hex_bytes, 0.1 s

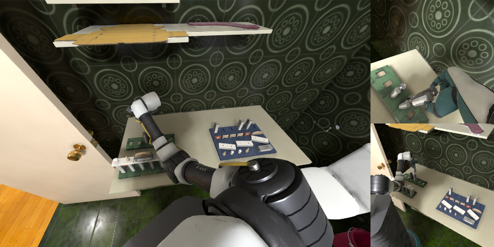R -216 531 553, 0 100 0, -46 0 89, 19, tips 15 23 124, 16 69 125, 7 45 63, -10 42 56, -22 42 51. Base. Head -38 46. Camera 764, 0 72 69, 100 0 0

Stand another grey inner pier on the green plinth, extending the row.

91C84D80A800800800F4C800800800800800800800800800800800800800800800800800800800800
